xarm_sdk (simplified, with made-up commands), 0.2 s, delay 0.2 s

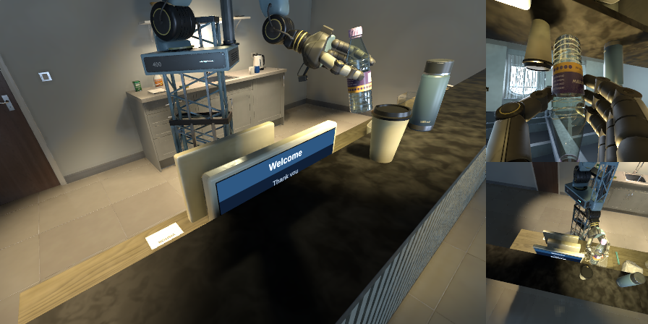R 394 647 551, 39 81 -43, -90 44 1, 48, tips 0 -35 176, 30 35 178, 0 36 178, -30 29 177. Camera 1145 413 675, -87 -14 -48, -12 99 -7
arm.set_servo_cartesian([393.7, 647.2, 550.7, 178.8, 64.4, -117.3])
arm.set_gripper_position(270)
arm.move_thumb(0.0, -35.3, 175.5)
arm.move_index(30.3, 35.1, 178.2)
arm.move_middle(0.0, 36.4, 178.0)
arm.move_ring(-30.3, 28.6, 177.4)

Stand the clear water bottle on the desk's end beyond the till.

arm.set_servo_cartesian([445.9, 564.3, 591.4, 177.1, 63.3, -125.9])
arm.set_gripper_position(190)
arm.move_thumb(0.0, -21.1, 172.2)
arm.move_index(30.3, 25.4, 176.3)
arm.move_middle(0.0, 25.0, 175.9)
arm.move_ring(-30.3, 25.5, 176.7)
